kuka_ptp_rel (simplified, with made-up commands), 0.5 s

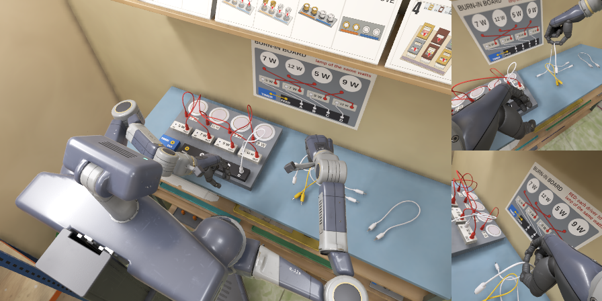R joints 81 90 -81 103 98 -47 -8, 514 -292 216, 23 12 -97, 86 45 26, 0, tips 18 39 106, 21 51 108, 6 44 64, -10 42 57, -21 42 52. L joints 17 79 -80 131 47 -91 107, 323 -61 179, -7 -41 -91, -99 14 1, 24, tips 15 -27 124, 24 -66 125, 6 -66 125, -10 -40 66, -21 -39 60. Torso joints 526. Base. Camera -112 -419 1202, 44 33 -83, 47 -88 -9

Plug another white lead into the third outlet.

R: PTP_REL {A1 -17.79, A2 -3.18, A3 22.77, A4 -34.57, A5 36.06, A6 -35.15, A7 -46.17}
R: GRIP(0.4)
R: SET_thumb({thumb_x 0.2, thumb_y 1.3, thumb_z 0.0})
R: SET_middle({middle_x 0.0, middle_y 1.0, middle_z -0.5})
R: SET_ring({ring_x -1.0, ring_y 0.9, ring_z -0.8})
L: PTP_REL {A1 -7.57, A2 -1.71, A3 0.94, A4 -19.91, A5 13.72, A6 25.73, A7 -33.54}
L: GRIP(24.6)
